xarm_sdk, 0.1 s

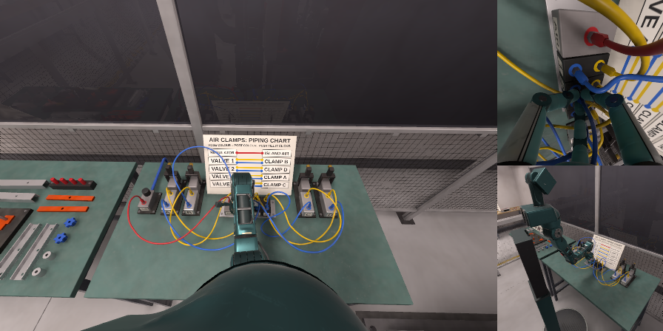R 504 111 82, 44 -14 -89, 84 -28 46, 5, tips 0 -10 150, 9 5 152, -11 6 152. Base. Head 13 51. Camera 99 17 869, 62 14 -77, 22 -97 0
arm.set_servo_cartesian([504.1, 111.3, 81.8, 152.3, -0.2, 71.5])
arm.set_gripper_position(30)
arm.move_thumb(0.0, -10.0, 150.3)
arm.move_index(8.7, 5.0, 151.8)
arm.move_middle(-10.9, 6.3, 152.2)
base.move(0.0, 0.0, 0.0)
head.move(12.9, 50.9)

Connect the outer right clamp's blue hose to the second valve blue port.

arm.set_servo_cartesian([506.5, 109.8, 80.7, 152.5, -0.2, 71.5])
arm.set_gripper_position(223)
arm.move_thumb(0.0, 19.7, 129.4)
arm.move_index(-27.5, -16.1, 116.8)
arm.move_middle(27.9, -15.6, 115.6)
head.move(13.0, 50.9)
